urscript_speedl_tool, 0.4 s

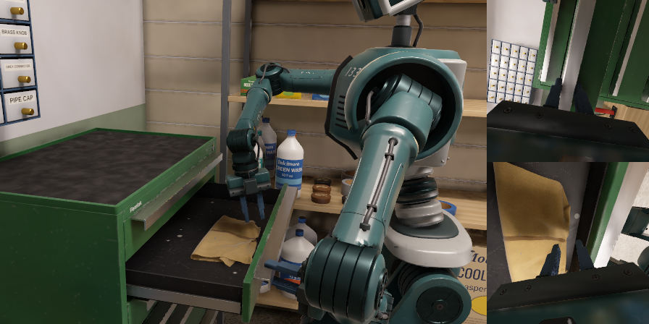R 43 433 1036, 20 98 -1, 97 -19 15, 30. L 72 443 763, -86 0 51, 0 100 0, 24. Base. Camera 1265, 1 26 96, 100 -3 0

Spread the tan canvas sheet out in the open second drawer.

speedl(in_tool([0.066, 0.021, -0.054, 0.13, 0.15, -1.14]), a=5) # right
rq_move(185) # right
speedl(in_tool([0.000, 0.000, 0.000, 0.00, 0.00, 0.00]), a=5) # left
rq_move(255) # left
set_base([0.000, 0.000, 0.000])
